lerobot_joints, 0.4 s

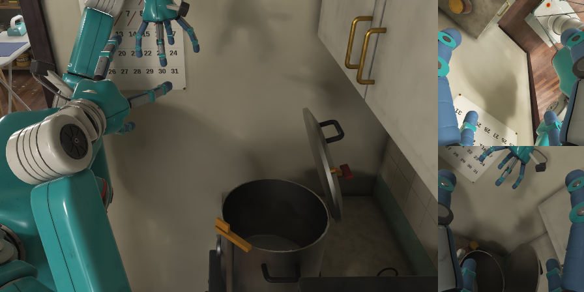R joints 76 52 6 123 -72 67 -69, 272 -118 748, 18 98 -7, 98 -18 5, 126, tips 0 -73 123, 72 0 123, 0 72 123, -72 0 123. L joints 158 62 -107 86 -35 109 -39, 307 199 698, 9 2 -100, -3 -100 -3, 122, tips 0 68 123, 68 0 123, 0 -68 123, -68 0 123. Torso joints 639. Camera 424 -700 1007, 0 84 -54, 100 -1 0
{"right_j1.pos": 76.1, "right_j2.pos": 52.0, "right_j3.pos": 6.2, "right_j4.pos": 123.3, "right_j5.pos": -72.3, "right_j6.pos": 67.4, "right_j7.pos": -68.7, "right_grip.pos": 100, "right_thumb_x.pos": 0.0, "right_thumb_y.pos": -72.5, "right_thumb_z.pos": 123.2, "right_index_x.pos": 72.3, "right_index_y.pos": 0.0, "right_index_z.pos": 123.3, "right_middle_x.pos": 0.0, "right_middle_y.pos": 72.3, "right_middle_z.pos": 123.3, "right_ring_x.pos": -72.3, "right_ring_y.pos": 0.0, "right_ring_z.pos": 123.3, "left_j1.pos": 158.0, "left_j2.pos": 62.3, "left_j3.pos": -106.5, "left_j4.pos": 85.9, "left_j5.pos": -35.3, "left_j6.pos": 109.0, "left_j7.pos": -38.8, "left_grip.pos": 97, "left_thumb_x.pos": 0.0, "left_thumb_y.pos": 67.7, "left_thumb_z.pos": 123.2, "left_index_x.pos": 67.6, "left_index_y.pos": 0.0, "left_index_z.pos": 123.3, "left_middle_x.pos": 0.0, "left_middle_y.pos": -67.6, "left_middle_z.pos": 123.3, "left_ring_x.pos": -67.6, "left_ring_y.pos": 0.0, "left_ring_z.pos": 123.3, "t1.pos": 639.3}

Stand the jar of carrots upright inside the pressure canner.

{"right_j1.pos": 76.2, "right_j2.pos": 52.0, "right_j3.pos": 6.2, "right_j4.pos": 123.2, "right_j5.pos": -72.3, "right_j6.pos": 67.5, "right_j7.pos": -68.7, "right_grip.pos": 100, "right_thumb_x.pos": 0.0, "right_thumb_y.pos": -72.5, "right_thumb_z.pos": 123.2, "right_index_x.pos": 72.3, "right_index_y.pos": 0.0, "right_index_z.pos": 123.3, "right_middle_x.pos": 0.0, "right_middle_y.pos": 72.3, "right_middle_z.pos": 123.3, "right_ring_x.pos": -72.3, "right_ring_y.pos": 0.0, "right_ring_z.pos": 123.3, "left_j1.pos": 155.2, "left_j2.pos": 61.0, "left_j3.pos": -110.5, "left_j4.pos": 97.3, "left_j5.pos": -52.6, "left_j6.pos": 92.4, "left_j7.pos": -37.1, "left_grip.pos": 90, "left_thumb_x.pos": 0.0, "left_thumb_y.pos": 63.4, "left_thumb_z.pos": 123.3, "left_index_x.pos": 64.8, "left_index_y.pos": 0.0, "left_index_z.pos": 122.5, "left_middle_x.pos": 0.0, "left_middle_y.pos": -64.8, "left_middle_z.pos": 122.5, "left_ring_x.pos": -64.8, "left_ring_y.pos": 0.0, "left_ring_z.pos": 122.5, "t1.pos": 638.8}
